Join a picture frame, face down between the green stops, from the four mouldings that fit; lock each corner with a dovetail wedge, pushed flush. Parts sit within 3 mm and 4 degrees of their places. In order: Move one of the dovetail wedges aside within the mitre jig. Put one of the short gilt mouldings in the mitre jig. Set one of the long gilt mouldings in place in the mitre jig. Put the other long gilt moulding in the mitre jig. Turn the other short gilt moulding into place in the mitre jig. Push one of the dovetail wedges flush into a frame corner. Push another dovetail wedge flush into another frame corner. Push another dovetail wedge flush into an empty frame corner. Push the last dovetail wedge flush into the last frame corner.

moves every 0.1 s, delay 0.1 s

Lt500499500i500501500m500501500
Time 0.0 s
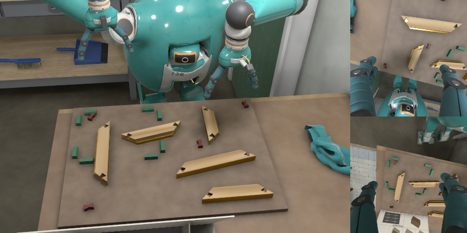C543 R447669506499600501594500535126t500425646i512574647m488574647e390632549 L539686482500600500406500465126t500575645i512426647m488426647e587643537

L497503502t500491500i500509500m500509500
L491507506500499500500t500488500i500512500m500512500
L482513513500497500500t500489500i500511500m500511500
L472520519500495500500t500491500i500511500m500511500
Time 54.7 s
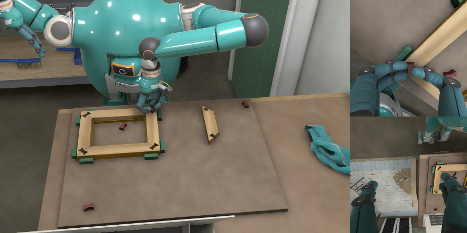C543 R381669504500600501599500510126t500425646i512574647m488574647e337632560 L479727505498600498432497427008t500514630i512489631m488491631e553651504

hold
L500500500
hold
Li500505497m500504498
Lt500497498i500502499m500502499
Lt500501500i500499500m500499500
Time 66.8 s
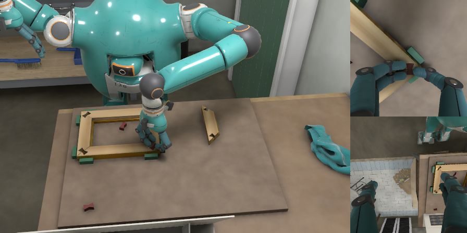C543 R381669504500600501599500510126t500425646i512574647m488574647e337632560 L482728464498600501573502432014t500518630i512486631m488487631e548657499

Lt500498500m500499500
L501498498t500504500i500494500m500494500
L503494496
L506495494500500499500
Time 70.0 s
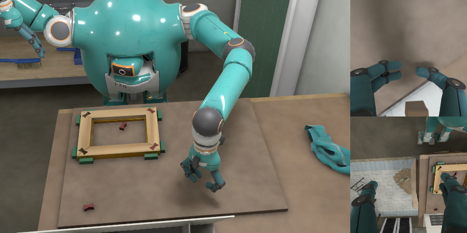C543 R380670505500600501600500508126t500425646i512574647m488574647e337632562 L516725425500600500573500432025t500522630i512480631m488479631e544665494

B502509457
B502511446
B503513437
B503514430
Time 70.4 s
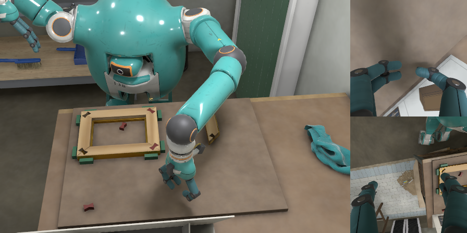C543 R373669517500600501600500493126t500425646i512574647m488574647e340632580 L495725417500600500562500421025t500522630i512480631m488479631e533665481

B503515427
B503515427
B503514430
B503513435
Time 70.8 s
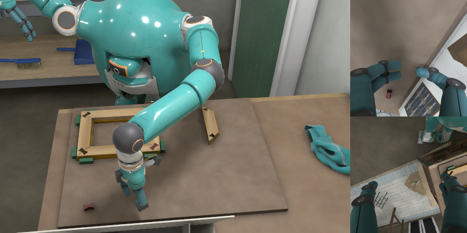C543 R368669536500600501596500472126t500425646i512574647m488574647e348633604 L465725411500600500543500410025t500522630i512480631m488479631e516665466

B503512443
B502510454
B501507466
B500503480
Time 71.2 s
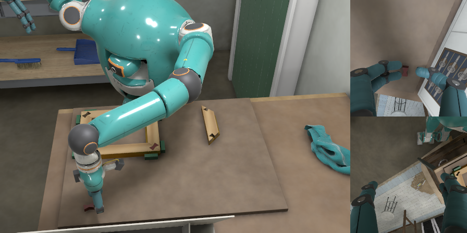C543 R366669548500600501591500458126t500425646i512574647m488574647e356633619 L444725411500600500530500404025t500522630i512480631m488479631e502665458

hold
hold
hold
hold
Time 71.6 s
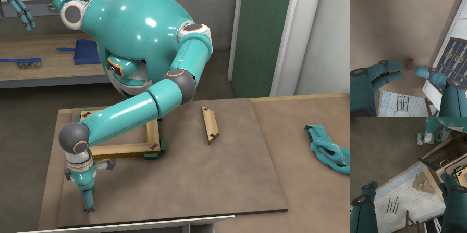C543 R365669550500600501590500457126t500425646i512574647m488574647e357632620 L442725412500600500528500404025t500522630i512480631m488479631e501665458

hold
hold
L497506500500501500500
L495513500
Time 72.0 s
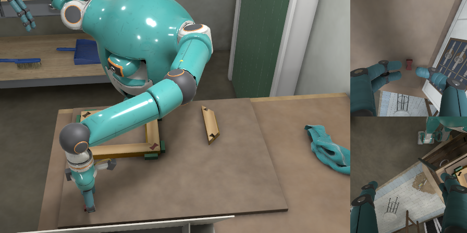C543 R366669550500600501590500457126t500425646i512574647m488574647e357632620 L441726412500600500528500404025t500522630i512480631m488479631e501666458

L496517500
L498515499t500495500i500504500m500505500
L499510500i500505500
L500504500t500495500i500505500m500505500
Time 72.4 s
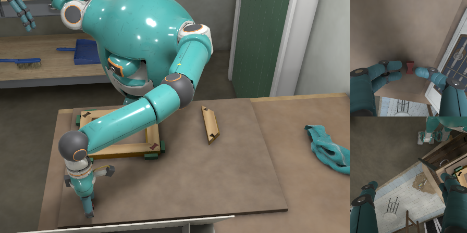C543 R366669550500600501590500457126t500425646i512574647m488574647e357632620 L440732412500600500528500404019t500518630i512482631m488482631e500669457

Lt500497500i500505500m500505500
Lt500497500i500505500m500505500
Li500505500m500505500
Lt500497500i500505500m500505500
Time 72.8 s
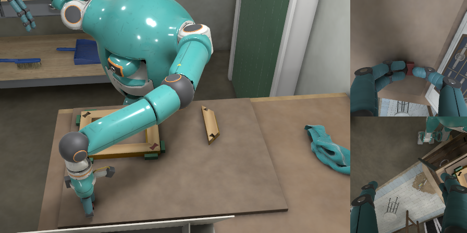C543 R366669550500600501590500457126t500425646i512574647m488574647e357632620 L440732412500600500528500404010t500515630i512487631m488488631e500669457

Lt500496500i500505500m500505500
Lt500496500i500505500m500505500
Lt500499498i500501499m500501499
Lt500496496i500503497m500503497
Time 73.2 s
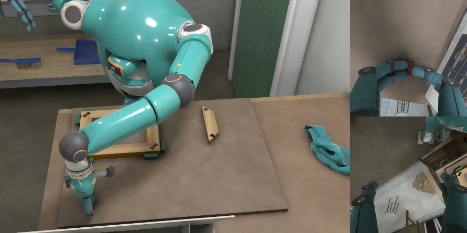C543 R366669550500600501590500457126t500425646i512574647m488574647e357632620 L440732412500600500528500404007t500514631i512490632m488490632e500669457

Lt500494495i500505496m500505496
L500494500t500493495
L500486502500501500500t500492495i500506497m500506497
L498475507500505500500
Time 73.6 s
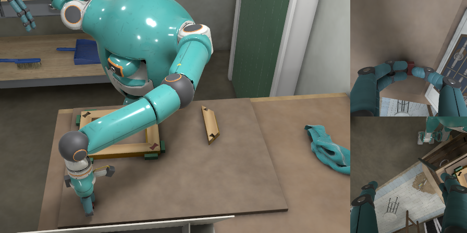C543 R366669550500600501590500457126t500425646i512574647m488574647e357632620 L440729412500600500527500404008t500514630i512490631m488490631e500667457

L496471516500510500500
L494481529500518500500
L491495541500525500500
L489502547500528500500
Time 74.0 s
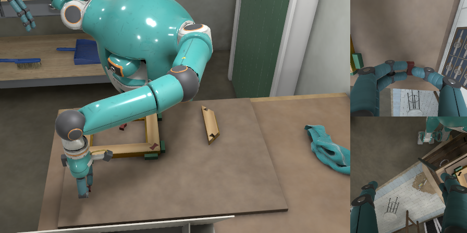C543 R366669550500600501590500457126t500425646i512574647m488574647e357632620 L438721424500600499502499400008t500514630i512490631m488490631e505662458

L489503548501529501500
L489504548501529501500
L489504547500528500500
L490504545500527500500
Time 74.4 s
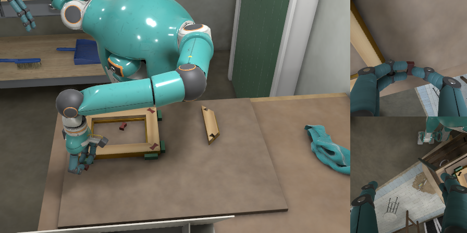C543 R366669550500600501590500457126t500425646i512574647m488574647e357632620 L433723444499600500460499408008t500514630i512490631m488490631e507661458

L490503542501525500500
L493503531501519500500
L495502520501512501500
L498501509501506501500e500496501
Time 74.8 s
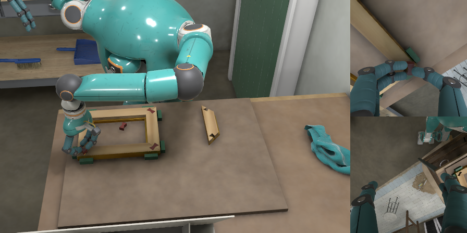C543 R366669550500600501590500457126t500425646i512574647m488574647e357632620 L430724458499600500435499424008t500514630i512490631m488490631e506661458

Le500496501
L500499500
hold
hold
L500502500499500500500
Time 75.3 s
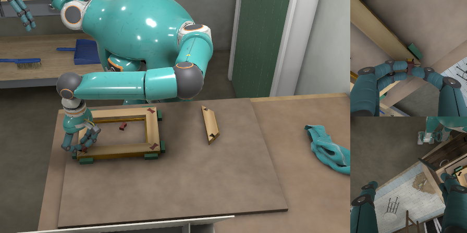C543 R366669550500600501590500457126t500425646i512574647m488574647e357633620 L430724459498600501434500425008t500514630i512490631m488490631e506660458

L500504500498500500500
L500505500497500501500
L501504500
L501504500498500500500
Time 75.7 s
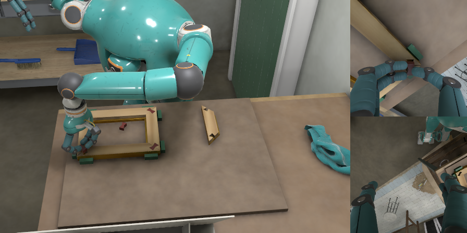C543 R366669550500600501590500457126t500425646i512574647m488574647e357633620 L430726459497600498434497425008t500514630i512490631m488490631e506660458

L500504500499500500500
L500503500
L500503500
L500504500
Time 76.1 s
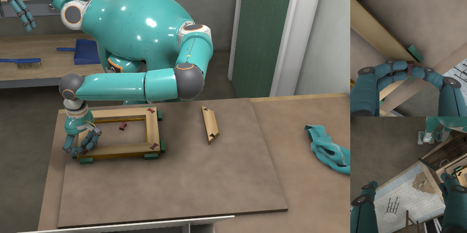C543 R366669550500600501590500457126t500425646i512574647m488574647e357633620 L430727459497600497434496425008t500514630i512490631m488490631e506661458

L500504500
hold
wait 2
Lt500496498i500503499m500503499
Lt500500499i500501500m500501500
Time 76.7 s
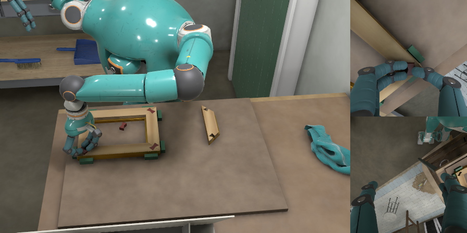C543 R366669550500600501590500457126t500425646i512574647m488574647e357633620 L430728459497600497434496425008t500514630i512490631m488490631e506661458

Lt500502500i500498500m500498500
Lt500503500i500497500m500497500
Lt500504500i500495500m500494500
Lt500502500
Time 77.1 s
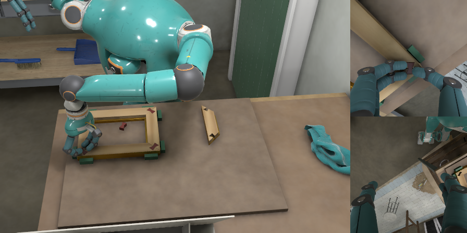C543 R366669550500600501590500457126t500425646i512574647m488574647e357633620 L430728459497600497434496425011t500516630i512488631m488488631e506661458

hold
Lt500499500
L499498499t500504500i500494500m500495500
L497494497501500499500
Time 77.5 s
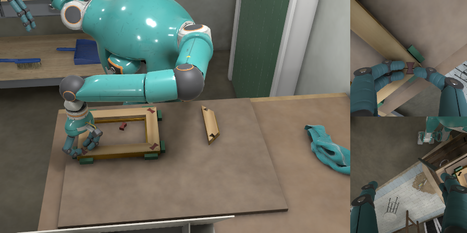C543 R366669550500600501590500457126t500425646i512574647m488574647e357633620 L430728459497600497434496425017t500518630i512484631m488484631e506661458

L495494494
L492500491502500499500
L493506491502500499500
L496509495501500498500
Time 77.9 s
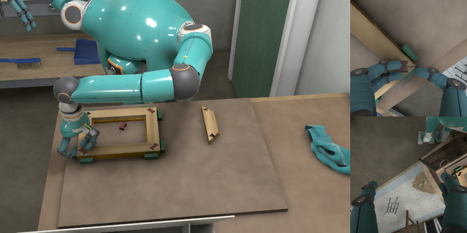C543 R366669550500600501590500457126t500425646i512574647m488574647e357633620 L427727456499600500434499425025t500522630i512479631m488480631e502662458

L499507499
L500503500500500500500
L500503500m500499500
hold
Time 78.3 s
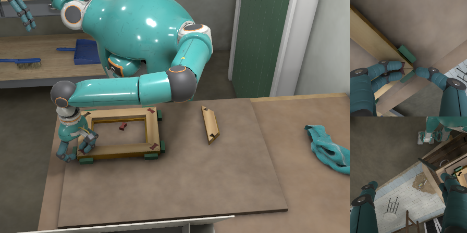C543 R366669550500600501590500457126t500425646i512574647m488574647e357633620 L427729456500600500434500425025t500522630i512480630m488480630e501663458

hold
L500493500m500498501
L502485503500502500500
L512483513500513500500
L524488526500525500500m500501500
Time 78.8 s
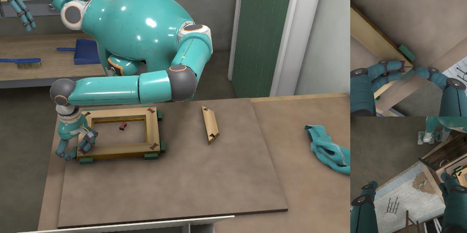C543 R365670550500600501590500457126t500425646i512574647m488574647e357633620 L427725457500600500431500427026t500522630i512479631m488479631e504661458

L531495534500533500500m500501500
L533501536500536500500
L533504537501537500500
L533503537501537500500e525498501
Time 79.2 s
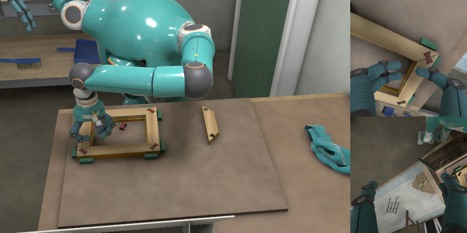C543 R366669550500600501590500457126t500425646i512574647m488574647e357633620 L441723471500600499405500469026t500522630i512479631m488480631e516660458

L532503537501536499500
L531503535500534499500
L524504526501526499500
L515501516501517500500
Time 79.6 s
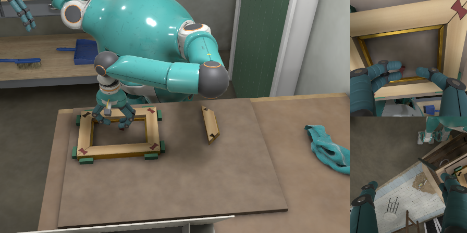C543 R366669550500600501590500457126t500425646i512574647m488574647e357632620 L454724486500600500402500520026t500522630i512479631m488480631e524660458

L507500508501508500500
hold
hold
hold
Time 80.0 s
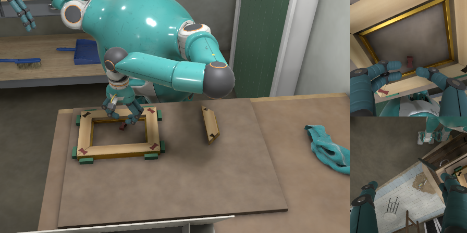C543 R366669550500600501590500457126t500425646i512574647m488574647e357632620 L457724489500600501405499530026t500522630i512479631m488480631e526660458

L500507500
L500514500500498499500
L500517500
L499515500t500496500i500505500m500504500
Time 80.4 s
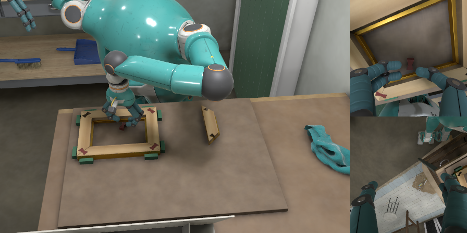C543 R366669550500600501590500457126t500425646i512574647m488574647e357632620 L457729489501600501404500529026t500522630i512479631m488480631e524662457

L499510500t500495500m500505500
L500504500i500505500m500505500
Lt500496500i500505500m500505500
Li500505500m500505500
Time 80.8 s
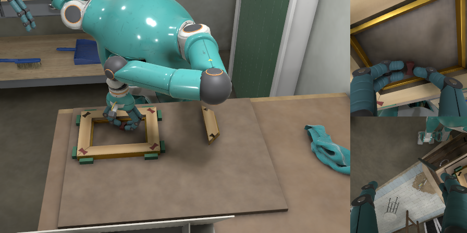C543 R366669550500600501590500457126t500425646i512574647m488574647e357632620 L457732490501600501404500529016t500517630i512484631m488485631e524664457

Lt500497500i500505500m500505500
Lt500496500i500506500m500505500
Li500505500m500505500
Lt500498499i500506500m500502500
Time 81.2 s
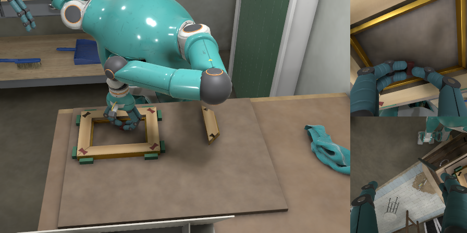C543 R366669550500600501590500457126t500425646i512574647m488574647e357632620 L457732490501600501404500529008t500514631i512490631m488489631e524664457

Lt500498498i500502499m500502499
Lt500496496i500503497m500503497
L500499500t500494495i500503496m500504497
L500492500t500495496i500503497m500503498e501491502
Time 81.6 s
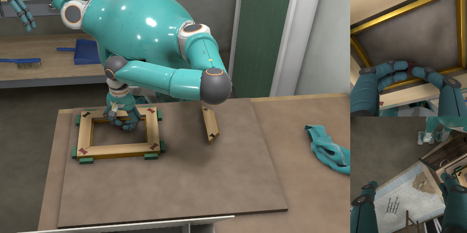C543 R366669550500600501590500457126t500425646i512574647m488574647e357632620 L457731490501600501404500529008t500515630i512490631m488490630e524664457

L498483500t500493496i500504498m500504498
L488476504500504500500
L476474508501509500500
L463486512501514500500m500505498
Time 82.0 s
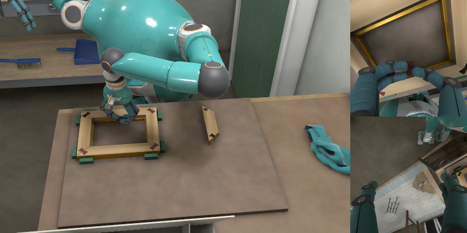C543 R366669550500600501590500457126t500425646i512574647m488574647e357632620 L454724490500600501405500533008t500515630i512490631m488490630e523660458

L455499514501518500500
L451505516500519501500i500505498
L454506515500517501500t500493496e452504507
L465505511500513501500i500506497m500506497
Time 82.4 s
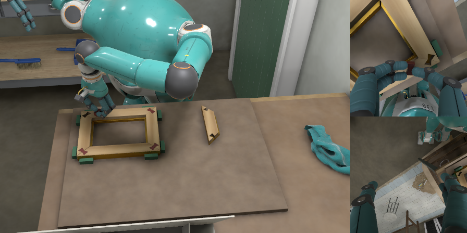C543 R365670550500600501590500457126t500425646i512574647m488574647e357632620 L432723497501600502418500558008t500515630i512490631m488490631e497660460

L478503507501509501500t500492495
L490501503
L497501501
hold
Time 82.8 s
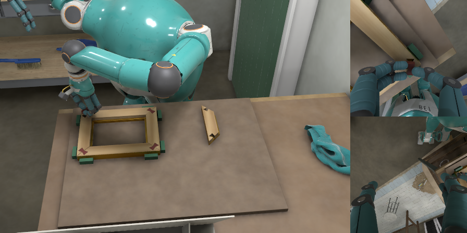C543 R366669550500600501590500457126t500425646i512574647m488574647e357633620 L426724499500600502423499564008t500515630i512490631m488490631e491661461

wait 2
L500502499500500501500
L501504499501500502500
L501504499
L500504499501499501500
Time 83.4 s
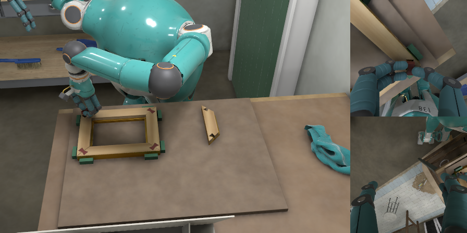C543 R366669550500600501590500457126t500425646i512574647m488574647e357633620 L426725499498600503423497564008t500515630i512490631m488490631e493663460

L500505500
L500505500
L500504500
L500504500
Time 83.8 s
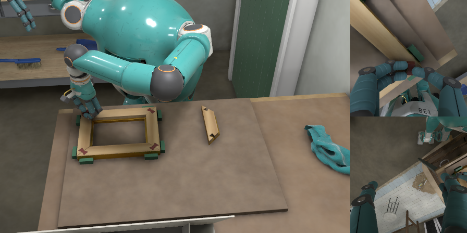C543 R366669550500600501590500457126t500425646i512574647m488574647e357633620 L426727499498600504423496563008t500515630i512490631m488490631e493664460

hold
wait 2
Lt500496498i500503499m500503499
Lt500499500i500501500m500501500
Lt500502500i500498500m500498500
